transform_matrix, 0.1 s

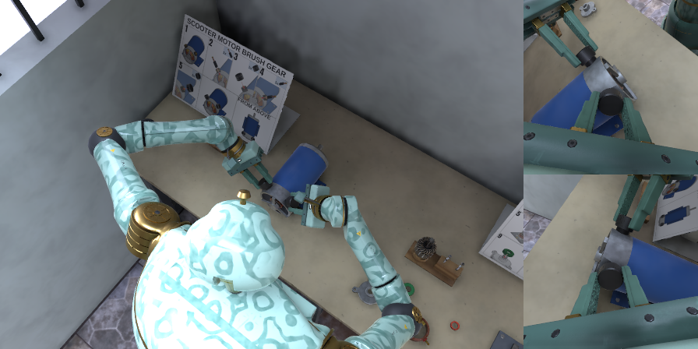R 407 101 903, 0 71 -71, 81 41 42, 33. L 406 212 903, 0 -71 -71, -60 56 -56, 33. Base. Camera -27 -199 2143, 32 31 -89, 61 -79 -6
right matrix: -0.586 0.811 0.002 0.407 0.572 0.412 0.709 0.101 0.574 0.416 -0.705 0.903; gripper: 0.033
left matrix: -0.797 -0.604 -0.001 0.406 -0.425 0.563 -0.709 0.212 0.429 -0.564 -0.705 0.903; gripper: 0.033
base: 0.000 0.000 0.000

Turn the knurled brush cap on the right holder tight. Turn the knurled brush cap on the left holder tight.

right matrix: -0.170 0.985 0.008 0.407 0.689 0.114 0.716 0.101 0.705 0.127 -0.698 0.903; gripper: 0.000
left matrix: -0.985 -0.170 -0.001 0.406 -0.118 0.693 -0.711 0.212 0.122 -0.701 -0.703 0.904; gripper: 0.023
